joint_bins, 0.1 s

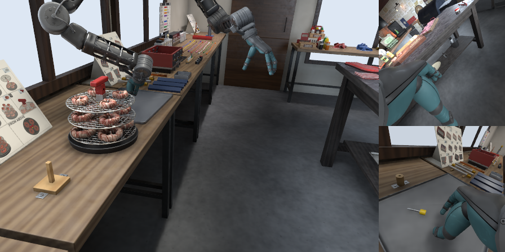R joints -23 44 -40 112 56 -81 -88, 47 -204 924, -25 -20 -95, -65 76 1, 20, tips 15 22 125, 15 71 126, 6 44 74, -10 40 66. L joints 33 18 -53 94 8 -78 53, 562 45 1103, 0 0 -100, -100 0 0, 96, tips 15 12 123, 21 -106 124, 4 -106 125, -13 -107 122. Torso joints 638. Base. Camera 914 -1126 1368, -45 79 -42, 86 52 5

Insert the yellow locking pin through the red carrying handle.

127 127 123 127 121 129 127 53 128 128 128 128 128 128 128 128 128 128 128 128 128 128 128 128 128 128 128 255 128 128 128 128 128 128 128 128 128 128 128 128 128 128 128 128
